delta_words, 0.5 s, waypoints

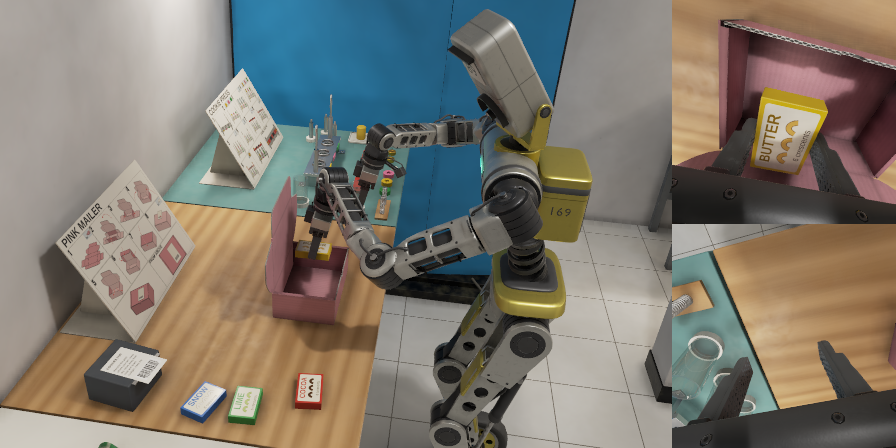R 104 978 1732, -21 98 4, -16 0 -99, 70. L -24 984 1481, -21 98 2, -15 -1 -99, 55. Base. Camera 1099, 2 52 85, 100 -3 0

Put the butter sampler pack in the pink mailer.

R right 0 L left 1 down 27 tipaway 0 close 2 B500500500
